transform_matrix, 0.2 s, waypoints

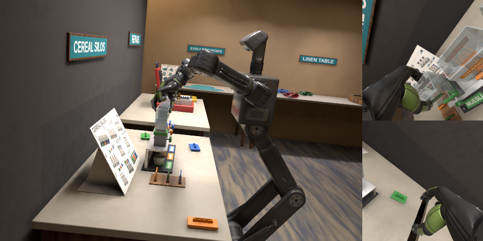R 471 -400 293, -1 -1 -100, 100 1 -1, 67, tips 15 5 124, 24 88 125, 6 88 125, -10 40 66, -21 39 59. L 471 128 293, -1 38 -93, -100 3 2, 53, tips 15 -12 125, 24 -80 126, 6 -80 125, -10 -43 56, -22 -41 51. Base. Camera 385 1697 605, 0 -97 -22, -99 -2 10
right matrix: -0.007 1.000 -0.013 0.471 1.000 0.007 -0.005 -0.400 -0.005 -0.013 -1.000 0.293; gripper: 0.067; thumb: 0.015 0.005 0.124; index: 0.024 0.088 0.125; middle: 0.006 0.088 0.125; ring: -0.010 0.040 0.066; little: -0.021 0.039 0.059
left matrix: -0.038 -0.999 -0.008 0.471 -0.926 0.032 0.376 0.128 -0.375 0.021 -0.927 0.293; gripper: 0.053; thumb: 0.015 -0.012 0.125; index: 0.024 -0.080 0.126; middle: 0.006 -0.080 0.125; ring: -0.010 -0.043 0.056; little: -0.022 -0.041 0.051
base: 0.000 0.000 0.000

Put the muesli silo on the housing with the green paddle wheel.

right matrix: -0.007 1.000 -0.013 0.471 1.000 0.007 -0.007 -0.400 -0.007 -0.013 -1.000 0.293
left matrix: -0.037 -0.999 -0.007 0.471 -0.926 0.032 0.375 0.128 -0.375 0.021 -0.927 0.285; gripper: 0.038; thumb: 0.016 -0.031 0.122; index: 0.023 -0.071 0.124; middle: 0.006 -0.071 0.124; ring: -0.010 -0.043 0.055; little: -0.021 -0.041 0.051
